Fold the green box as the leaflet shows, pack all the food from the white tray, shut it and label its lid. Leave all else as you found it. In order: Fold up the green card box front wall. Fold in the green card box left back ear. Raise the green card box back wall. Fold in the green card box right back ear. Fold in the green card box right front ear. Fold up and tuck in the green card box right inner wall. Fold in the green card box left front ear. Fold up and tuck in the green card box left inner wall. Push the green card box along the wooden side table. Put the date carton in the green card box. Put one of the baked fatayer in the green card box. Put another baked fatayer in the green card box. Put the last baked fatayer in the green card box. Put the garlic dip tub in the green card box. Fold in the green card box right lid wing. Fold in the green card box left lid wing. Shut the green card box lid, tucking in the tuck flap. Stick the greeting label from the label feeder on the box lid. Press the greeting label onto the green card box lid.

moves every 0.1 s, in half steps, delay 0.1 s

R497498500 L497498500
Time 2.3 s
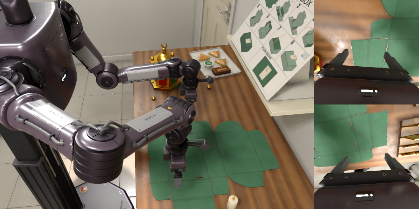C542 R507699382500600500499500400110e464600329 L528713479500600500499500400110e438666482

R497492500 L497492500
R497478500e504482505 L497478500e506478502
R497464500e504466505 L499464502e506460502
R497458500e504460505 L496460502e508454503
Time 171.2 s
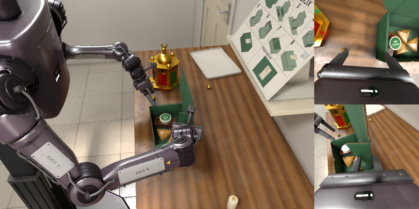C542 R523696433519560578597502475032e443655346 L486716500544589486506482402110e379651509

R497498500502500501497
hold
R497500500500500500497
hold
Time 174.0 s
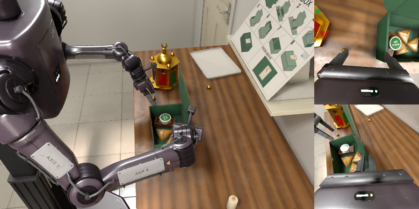C542 R524695432520560578597500475011e443655345 L486716500544589486506482402110e379651509

R497500500
R497500500502500501539
L491484508507502500500
L487444523506502499460
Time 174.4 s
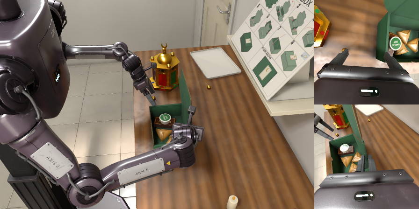C542 R524695432520560578597500475010e443655345 L486716500544589487506482402110e379651509

R489484484500500503500 L488422546505502496460
R481462456500500503500 L478428569505506494460
R474458435499506504500 L469438577503508492500
R472468431500514507540 L463440575502508491462
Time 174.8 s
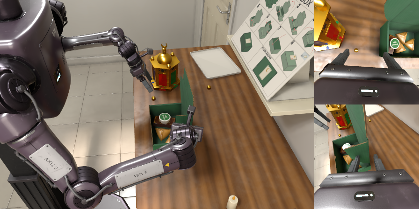C542 R522690427519560578597502474049e442655342 L483701513547588488502485401097e376646514

R473486442497522510540 L447446550502508491500
R476504462494528511540 L424454515502508491500
R478514476493530512532 L408460488503508490500
R477520480495530514500 L404464475503508490500
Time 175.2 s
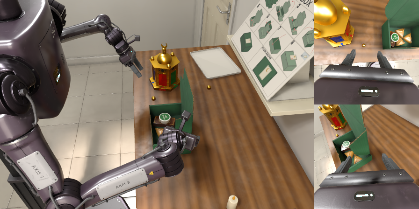C542 R516689416528564571590508457100e432657335 L469690521552584486495486401067e365640514

R478522483495530514500 L406466469502508491500
R478522486493530512500 L407466467502508491500
R480522487493530512500 L455476473503508490500
R477522487493530512500 L531492486501510488500
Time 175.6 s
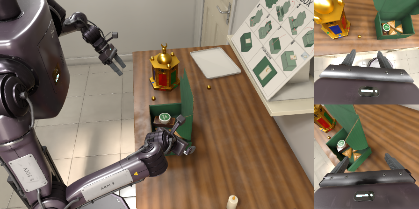C542 R511693413537571560576514437110e422660334 L449683515557581484488489401067e345634496

R477522490493530512500 L585506497501510488500
R478524493495530514500 L603512503502510491500
R476522495495532514500 L605512504502508491500
R473520492493532512500 L603510503502506491500
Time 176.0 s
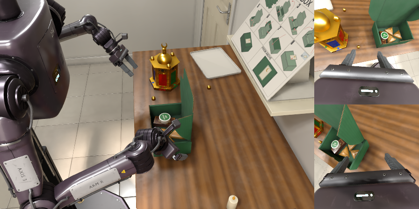C542 R507699411542577548557518420110e414661336 L468684514562576480479491403067e353639502

R470520490493530512500 L600510501502506491500e583530540
R472520491493530512500 L600510501502508491500
R473524492493530512500 L602510502502508491500
R474526495493530512500 L603512503503506490500
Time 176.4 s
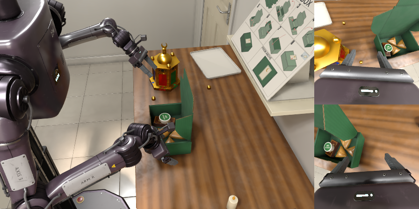C542 R501703409544584533535518408110e408662337 L491687515565572477473494404067e371645512

R472528497493530512500 L603512503503506490500
R472528497493528512500 L602512502502506491500
R478522496496522509500 L600514498502506491500
L599520492502506491500
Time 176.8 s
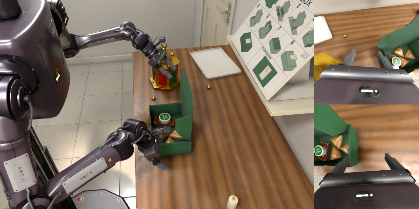C542 R495710409541589519512515402110e408661335 L514690516569568475468497405067e391647517

L585526484502504494500
L561530476501502498500
R497500498 L533524480
L510508490
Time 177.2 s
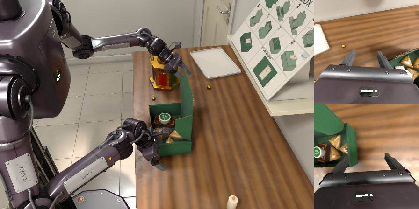C542 R495710409541590518510515402110e409661334 L531696513570566473465499406067e408649516

hold
hold
hold
hold
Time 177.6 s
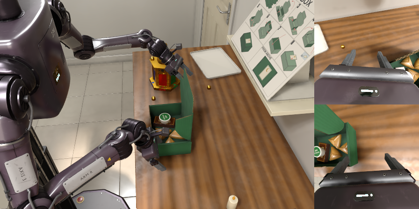C542 R494710409541590518510515402110e409661334 L531697513570566473466499406067e409649515

hold
R502500497 L500500497
hold
L498498496
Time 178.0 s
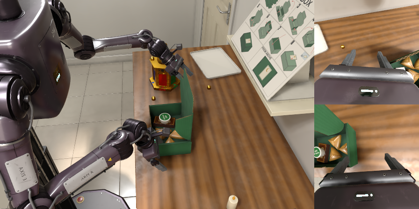C542 R495710409541590518510515402110e409661335 L532697513570566473466499406067e409649515

hold
hold
R489500504500502500500
R482504507500504500500
R488514503
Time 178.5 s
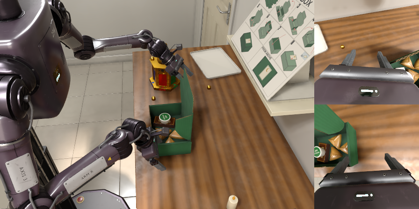C542 R494711410541590518509515402110e409661334 L532697513570566473466499406067e409649515

R494524501 L495496496
R498530499 L480496490500506497500
R500528497 L464496481501512496500
R497518498 L455498473500514497500
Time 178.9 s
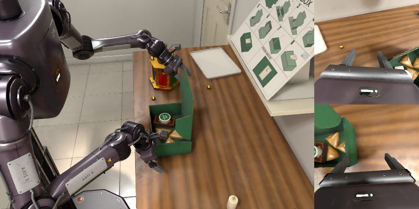C542 R493715410541589518508516402110e411660333 L529697512570565471463499407066e408649515

L452498464500518500500
R495514496496500502500 L457500455500518500500
L466500449500520500500
L477496455498526499500
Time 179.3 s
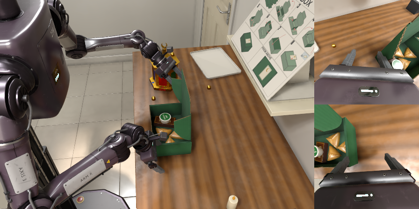C542 R493716410542589520508518402110e410660333 L519697504567565463451500413066e401649517

R496514495 L488494466497530498500
L497494475497532498500
L498494476497534498500
L499496474497534498500
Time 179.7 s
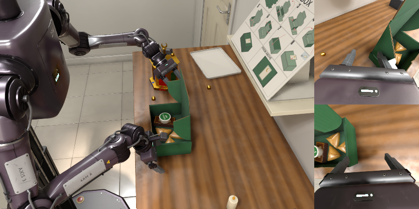C542 R493716410542589520508518402110e409660333 L518696498557563448433500426066e404646519

L502498471497534498500
L503498467497534498500
L503498467496534499500e567472508
L504496465496534499500e570466508
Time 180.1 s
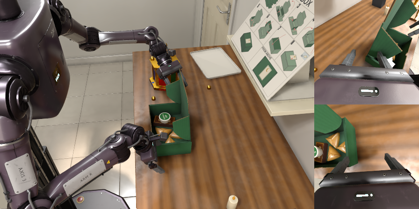C542 R493716410542589520508518402110e409660333 L518696492543561433416500446066e416643521

L504496465497530498500e566466502
L503498460498518499500e536480499
R498500499500500500500 L497498500500498500500e498502499
hold
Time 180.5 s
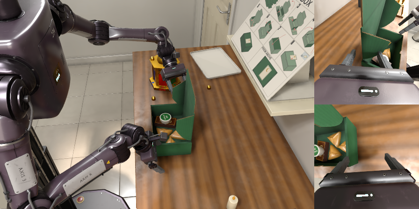C542 R493716411541589521508519402110e409661333 L519696485531559426408500461067e428636523

hold
R500498497
hold
hold
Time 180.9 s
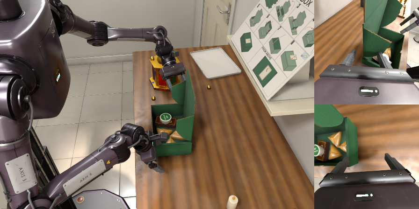C542 R493716411541589521509519402110e409661333 L519696488533559426409500458067e426637523

hold
hold
R497506498 L497498498500500500497
R497514498 L498498496
L502496487500502500500
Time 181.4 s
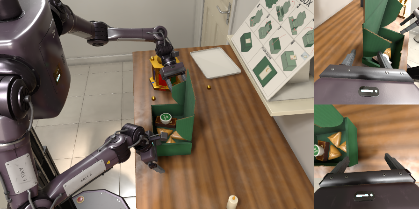C542 R493716411542588521509519402110e409661333 L519696488533559427409500458066e426637523

L507496478500504500500
L509498474499506502497e525490497
L508500473500506503500e527486498
L508498476502506501497e525490494
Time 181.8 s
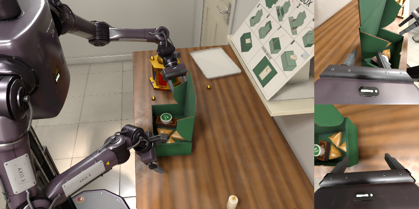C542 R493716411542588522508521403110e408661333 L520696484531559425408499461061e429636522

L508498476500506500500e523492493
L505498484500504500497
hold
L500498497500498500497
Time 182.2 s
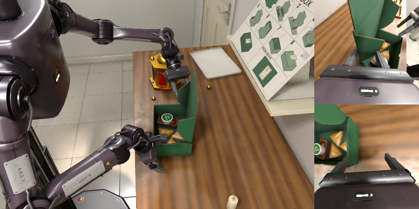C542 R493716411542588523509521403110e408661333 L522696480527559424406499465055e433635521

R498510496
L497500498500500500497
hold
L500498497500500500497
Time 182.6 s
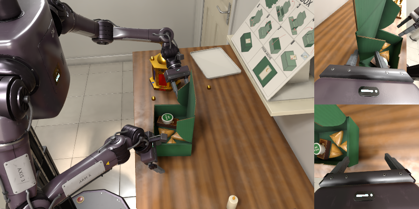C542 R493716411542588523509521403110e408661333 L522696480527559424406499465050e433635521

L500498497
L498498496500500500497
hold
L498500496500500500497
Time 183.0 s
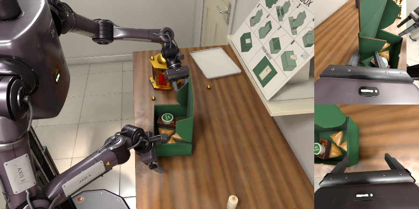C542 R493716411542588523509521403110e408661333 L522696480527559424406499465044e433635521

hold
L498498496500500500497
hold
L498498496500500500497
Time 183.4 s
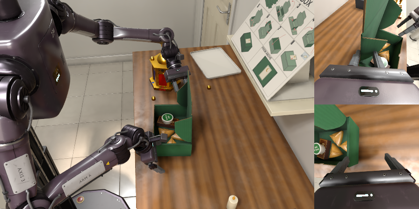C542 R493716411542588523509521403110e408661333 L522696480527559424406499465039e433635521

hold
L498498496500500500497
hold
L498500496500500500497
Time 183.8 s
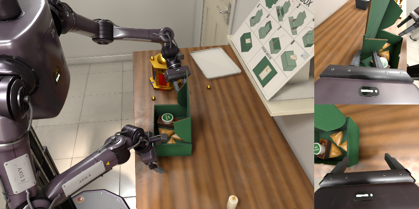C542 R493716411542588523509521403110e408661333 L522696480527559424406499465033e433635521

hold
L496498495500500500497
L496498495
L496500495500500500497
